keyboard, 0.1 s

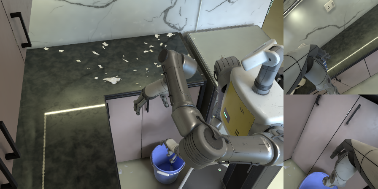R 163 1588 1039, -23 94 25, -45 -33 83, 41, tips 12 12 134, 16 90 136, 7 47 80, -11 44 72. L 48 856 770, 0 100 0, 98 0 21, 104, tips 9 10 133, 25 -112 135, 6 -113 135, -11 -113 131. Camera 2070, 1 72 70, 100 -1 0

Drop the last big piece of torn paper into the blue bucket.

R> a12 r25 s5 q1 j2
